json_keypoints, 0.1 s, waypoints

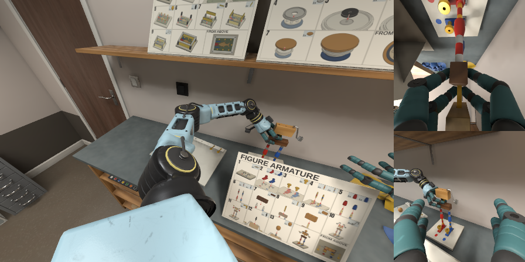R 639 162 339, 21 98 -8, 98 -21 0, 112, tips 19 -66 131, 19 66 131, -19 66 131, -19 -66 131. L 596 428 220, 59 -52 -62, 66 76 0, 17, tips 19 16 130, 19 -17 130, -19 -8 131, -19 9 130. Base. Head 72 38. Camera 75 81 653, 24 75 -62, 95 -30 0
{"right": {"points": [614.5, 44.6, 348.1, 575.0, 175.3, 338.8, 703.8, 148.0, 338.4], "thumb": [18.6, -66.0, 131.1], "index": [18.6, 65.9, 131.1], "middle": [-18.6, 65.8, 131.2], "ring": [-18.6, -65.9, 131.1]}, "left": {"points": [525.1, 490.4, 294.1, 608.1, 442.5, 219.6, 583.8, 414.5, 219.8], "thumb": [18.7, 16.3, 129.9], "index": [18.6, -17.0, 130.2], "middle": [-18.6, -8.1, 130.9], "ring": [-18.6, 9.2, 130.4]}, "base": [0.0, 0.0, 0.000], "head": [1.264, 0.668]}

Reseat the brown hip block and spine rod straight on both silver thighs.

{"right": {"points": [615.4, 46.2, 347.4, 577.3, 177.3, 338.0, 705.8, 148.4, 337.4], "thumb": [18.6, -65.8, 131.2], "index": [18.6, 65.7, 131.2], "middle": [-18.6, 65.7, 131.2], "ring": [-18.6, -65.7, 131.2]}, "left": {"points": [528.3, 489.7, 277.6, 605.3, 436.5, 201.6, 590.2, 419.2, 201.9], "thumb": [18.8, -5.7, 119.4], "index": [18.6, 16.0, 111.2], "middle": [-18.6, 25.8, 107.0], "ring": [-18.6, -22.0, 110.3]}, "base": [0.2, -0.2, 0.000], "head": [1.258, 0.669]}
